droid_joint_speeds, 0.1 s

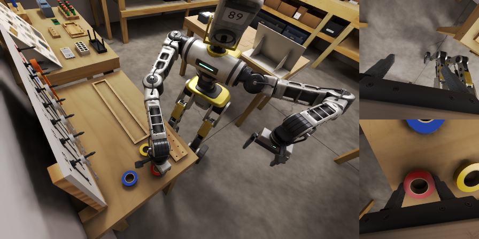R joints 77 -14 -90 36 80 -82 -115, 527 72 20, 1 0 -100, -26 -96 0, 65. L joints 34 106 -24 126 107 -91 28, 286 392 211, 0 0 -100, 0 -100 0, 110. Torso joints 332. Base. Camera 752 215 760, -56 -25 -79, -57 81 16

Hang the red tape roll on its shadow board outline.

[0.23, 0.72, -0.06, 1.35, -0.22, -0.15, 0.65, 0.46, -0.01, -0.01, 0.02, 0.00, 0.00, -0.01, 0.01, 0.00, -0.002, 0.000, 0.000, 0.00]
